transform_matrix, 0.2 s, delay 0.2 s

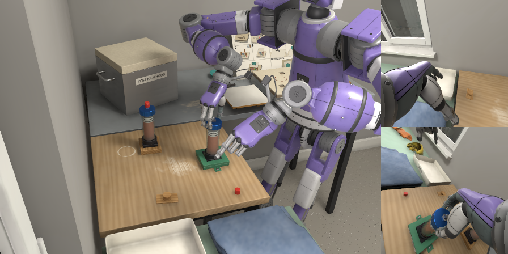R 371 -101 168, 0 0 -100, 96 27 0, 50, tips 14 13 125, 24 78 125, 7 78 125, -10 43 55. L 511 138 254, 9 -49 -87, -98 -18 0, 71, tips 15 12 123, 16 -103 125, 6 -43 75, -10 -40 66. Base. Camera 1072 714 818, -50 -68 -53, -81 59 0
right matrix: -0.268 0.964 -0.001 0.371 0.964 0.268 0.002 -0.101 0.002 -0.001 -1.000 0.168; gripper: 0.050; thumb: 0.014 0.013 0.125; index: 0.024 0.078 0.125; middle: 0.007 0.078 0.125; ring: -0.010 0.043 0.055
left matrix: 0.153 -0.984 0.092 0.511 -0.855 -0.178 -0.487 0.138 0.496 -0.004 -0.868 0.254; gripper: 0.071; thumb: 0.015 0.012 0.123; index: 0.016 -0.103 0.125; middle: 0.006 -0.043 0.075; ring: -0.010 -0.040 0.066
base: 0.000 0.000 0.000

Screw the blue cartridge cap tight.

right matrix: -0.258 0.966 0.000 0.371 0.966 0.258 0.002 -0.101 0.002 0.000 -1.000 0.170; thumb: 0.014 0.012 0.125; index: 0.024 0.079 0.125; middle: 0.007 0.079 0.125
left matrix: 0.260 -0.955 0.144 0.489 -0.832 -0.297 -0.468 0.128 0.490 0.002 -0.872 0.210; gripper: 0.048; thumb: 0.014 -0.006 0.124; index: 0.015 -0.091 0.125; ring: -0.010 -0.040 0.065
